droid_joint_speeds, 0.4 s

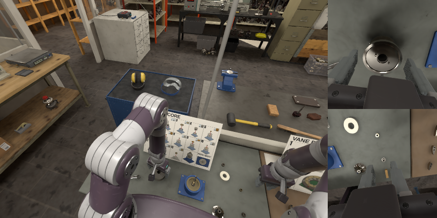R joints 26 9 36 112 0 23 -26, 333 -321 1095, 1 0 -100, 0 -100 0, 32. L joints -11 30 47 106 -1 -3 0, 320 139 952, 0 0 -100, -21 -98 0, 94. Torso joints 884. Base. Camera 19 22 1762, 67 19 -72, 28 -96 0

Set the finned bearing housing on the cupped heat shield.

[0.00, -0.04, 0.03, -0.01, 0.00, 0.02, 0.00, 0.66, 0.00, 0.13, -0.08, 0.01, -0.09, -0.04, -0.13, 0.00, -0.006, 0.000, 0.000, 0.000]
